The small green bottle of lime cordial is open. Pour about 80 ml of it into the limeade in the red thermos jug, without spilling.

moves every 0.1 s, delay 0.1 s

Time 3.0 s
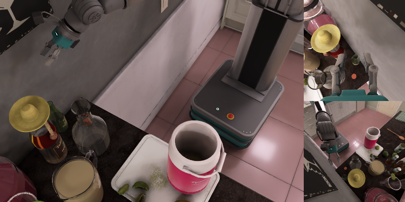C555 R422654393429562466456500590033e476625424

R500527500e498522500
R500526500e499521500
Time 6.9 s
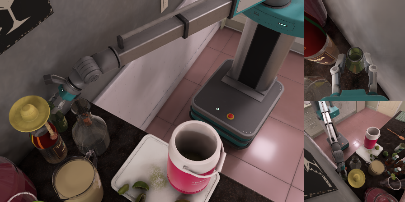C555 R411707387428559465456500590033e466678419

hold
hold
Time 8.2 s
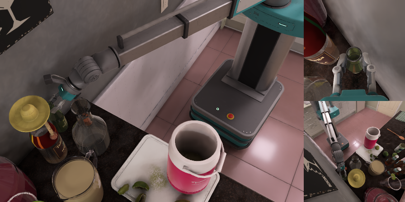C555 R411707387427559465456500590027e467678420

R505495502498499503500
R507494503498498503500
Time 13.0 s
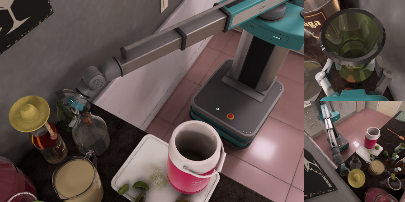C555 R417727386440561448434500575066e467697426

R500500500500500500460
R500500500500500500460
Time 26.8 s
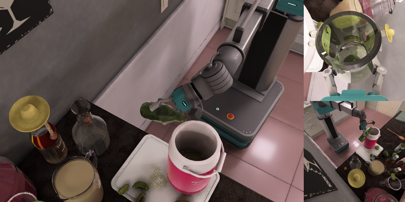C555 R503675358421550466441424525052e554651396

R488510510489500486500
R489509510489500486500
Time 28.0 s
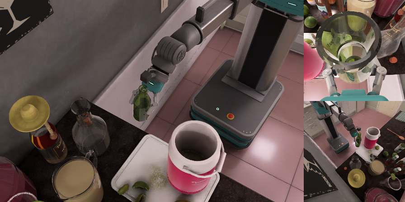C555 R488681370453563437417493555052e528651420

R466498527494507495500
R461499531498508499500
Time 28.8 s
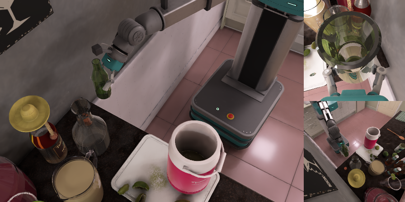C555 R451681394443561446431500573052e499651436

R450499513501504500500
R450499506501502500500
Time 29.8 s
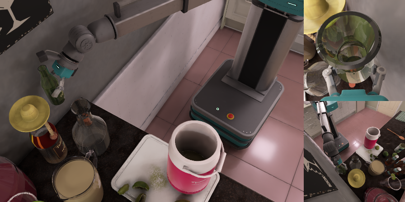C555 R417681386441562448434500575052e466651426

hold
hold
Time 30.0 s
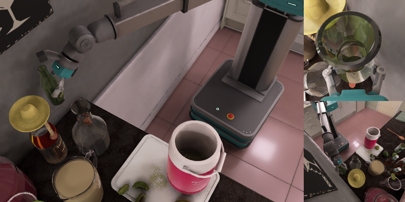C555 R417681386441562448434500575052e466651426

hold
hold
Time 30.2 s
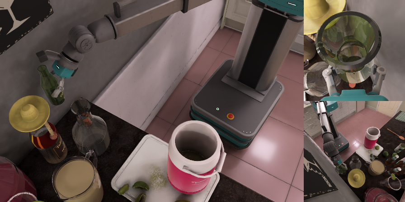C555 R417681386441562448434500575052e466651426

hold
hold
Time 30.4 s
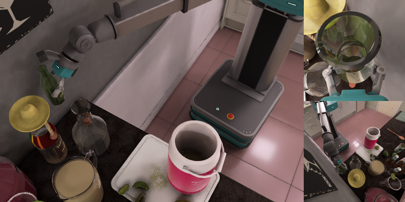C555 R417681386441562448434500575052e466651426

hold
hold
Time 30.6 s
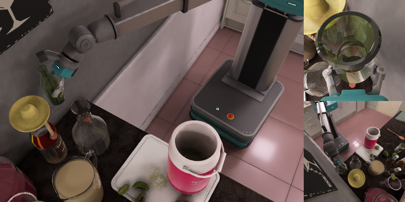C555 R417681386441562448434500575052e466651426

hold
hold
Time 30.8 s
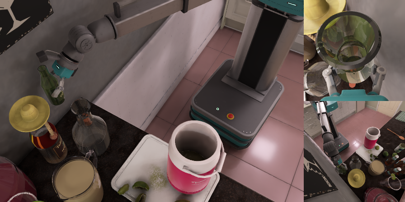C555 R417681386441562448434500575052e466651426

hold
hold
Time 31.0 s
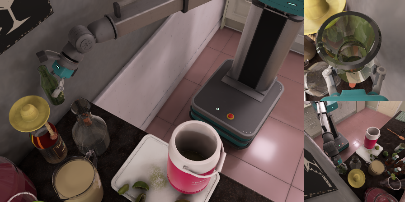C555 R417681386441562448434500575052e466651426

hold
hold
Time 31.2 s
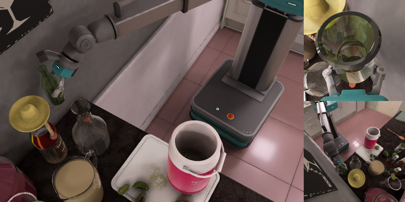C555 R417681386441562448434500575052e466651426

hold
hold
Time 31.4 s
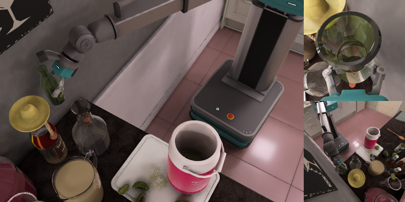C555 R417681386441562448434500575052e466651426

hold
hold
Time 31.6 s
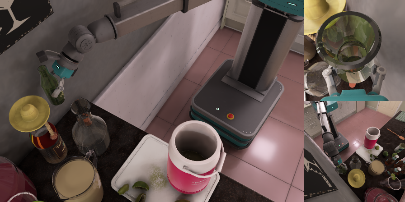C555 R417681386441562448434500575052e466651426

R500500500
R500503500e500504500
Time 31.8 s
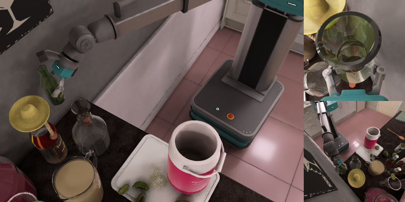C555 R417681386441562448434500575052e466651426

R500508500e501510500
R501514500e501516500
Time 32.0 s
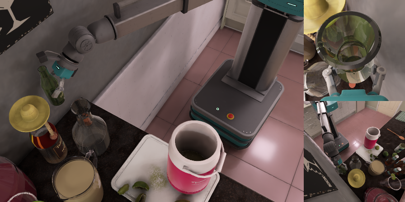C555 R417683386441562448434500575052e466652426

R501519500e500519500
R500524501e499521499
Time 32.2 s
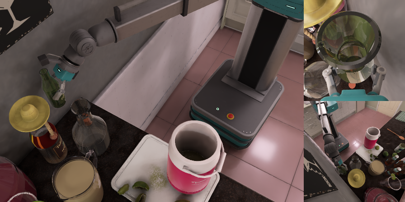C555 R417687386441562448434500575052e466657426

R500527501e498522499
R500526500e499522499
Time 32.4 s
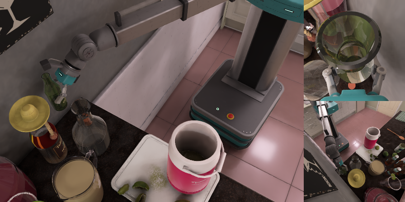C555 R417692386441563449434500575052e466662426

R501525500e500522499
R501524500e500522500
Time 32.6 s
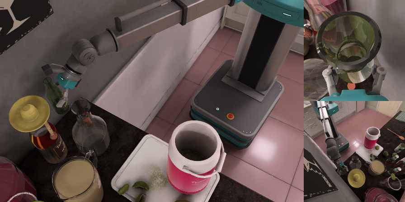C555 R417698386441563449434500575052e466667425

R500525501e500522500
R500525501e500522500
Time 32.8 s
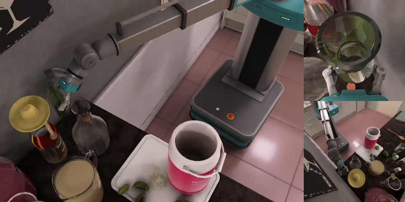C555 R417703386442563449434500575052e466672425

R500524500e500522500
R501524500e500522499
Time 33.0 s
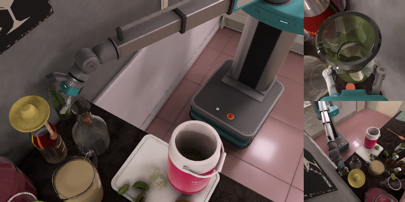C555 R417708386441563449434500575052e466677425

R501525500e500521499
R500525501e500522500
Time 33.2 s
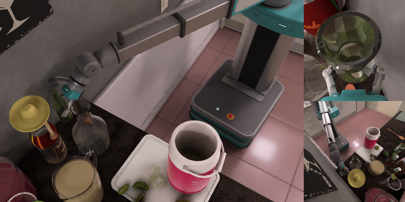C555 R417713386442563449434500575052e466682425

R500524501e500521500
R501524500e500521500
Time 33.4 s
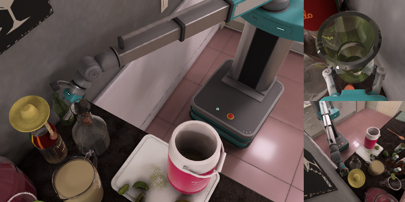C555 R417718386441563449434500575052e466687425

R501524500e500522499
R500522500e501522500
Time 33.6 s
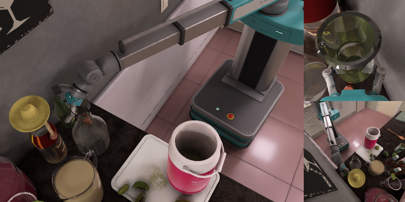C555 R417722386441563449434500575052e466692425

R500517501e502521501
R501511501e502514501
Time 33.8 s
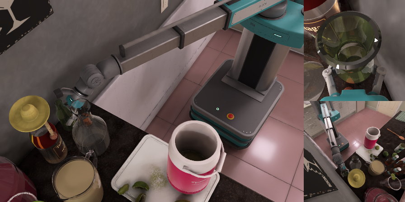C555 R417727386441562448434500575052e466696426

Re501505500
hold
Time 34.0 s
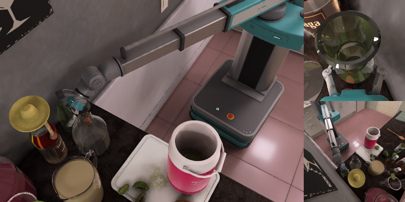C555 R417727386440561448434500575052e466698426

hold
hold
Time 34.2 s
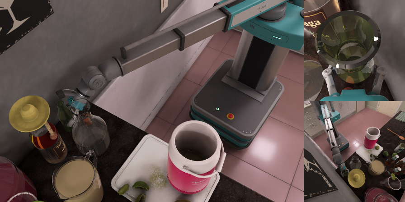C555 R417727386440561448434500575052e467697426

hold
hold
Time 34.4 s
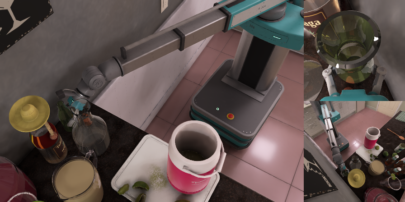C555 R417727386440561448434500575052e467697426

hold
R500500500500500500500
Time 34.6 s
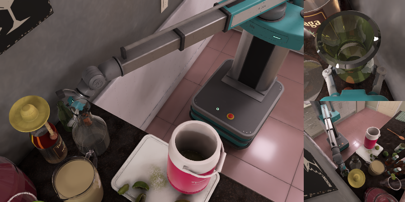C555 R417727386440561448434500575052e467697426

hold
hold
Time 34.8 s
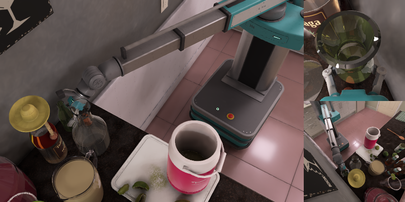C555 R417727386440561448434500575052e467697426

hold
R499500500500500500514
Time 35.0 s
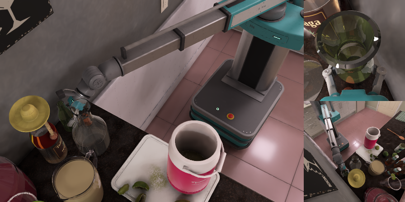C555 R417727386440561448434500575052e467697426

hold
hold
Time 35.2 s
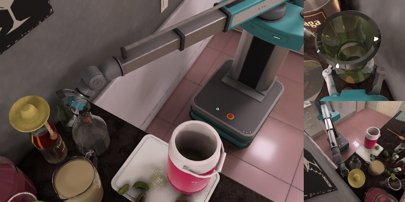C555 R417727386440561448434500575055e467697426

R500500500
hold
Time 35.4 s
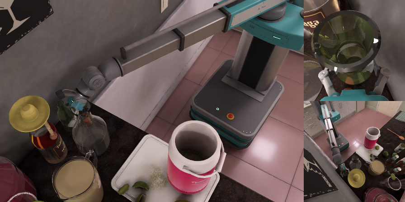C555 R417727386440561448434500575066e467697426

hold
hold
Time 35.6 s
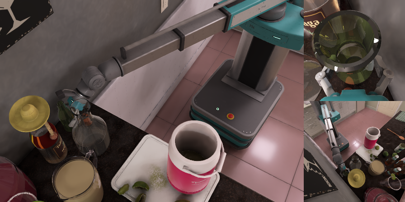C555 R417728386440561448434500575066e467697426

hold
hold
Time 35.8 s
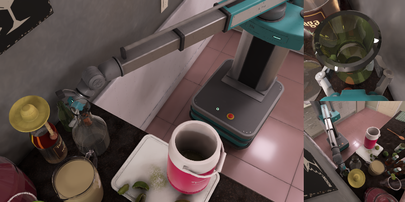C555 R417727386440561448434500575066e467697426

hold
hold
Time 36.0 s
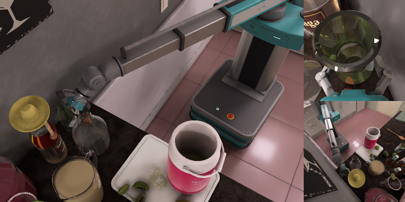C555 R417727386440561448434500575066e467697426

R502500501500500500500
R504500504
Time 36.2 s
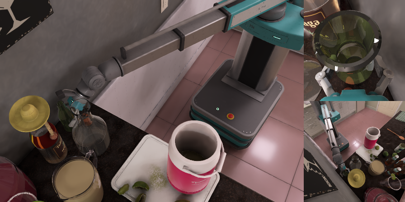C555 R417728386441561448434500575066e467697426

R510500509
R517500515
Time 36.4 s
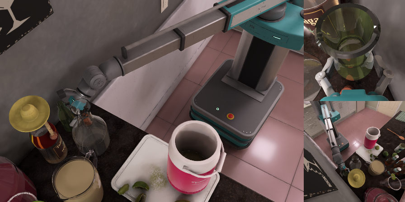C555 R419728388441562448434500575066e469697428

R522500519
R525500521
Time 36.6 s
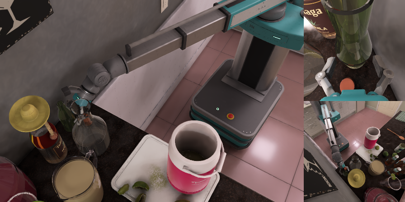C555 R424728392441562448434500575066e474697432

R522500519
R515500513
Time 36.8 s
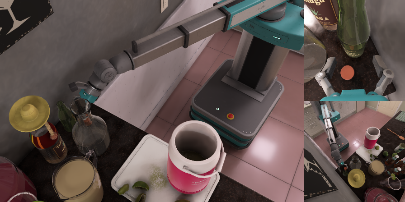C555 R429727396440561448434500575066e479697436

R507500506
R502501502
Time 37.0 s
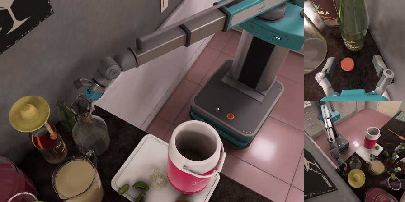C555 R431727398440561448434500575066e481697438

hold
R500500500
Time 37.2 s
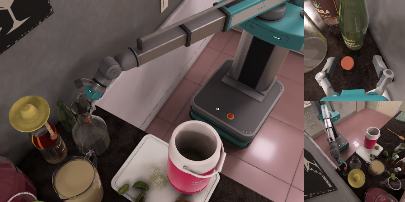C555 R431728398440561448434500575066e481698438

hold
hold
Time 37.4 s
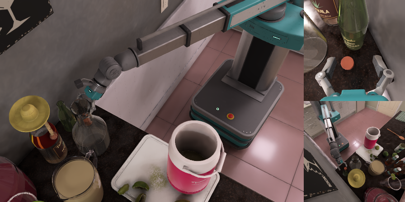C555 R431728398440561448434500575066e481698438

hold
hold
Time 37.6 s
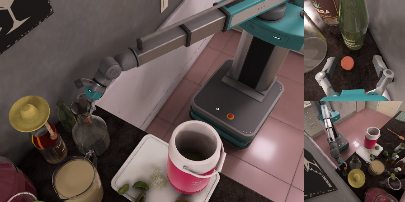C555 R431728398440561448434500575066e481698438

hold
hold
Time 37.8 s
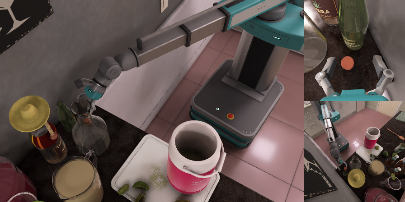C555 R431728398440561448434500575066e481698438

hold
hold
